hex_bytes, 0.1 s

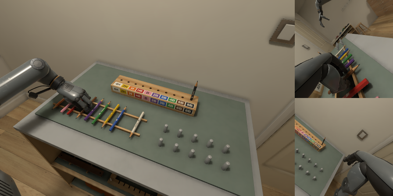R 347 230 168, 0 100 0, 33 0 94, 96, tips 17 -13 122, 29 106 123, 6 107 125, -18 107 121. L -267 528 480, 30 95 6, -90 26 36, 20, tips 17 -29 124, 25 -65 124, 6 -65 125, -13 -40 67. Base. Camera 562, 3 69 73, 100 -4 0

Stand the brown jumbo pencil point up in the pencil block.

800800800800800800000800800800800800800800800800800800800800800800800800800CCA8007EC8008028157FF800814800800800800800800800
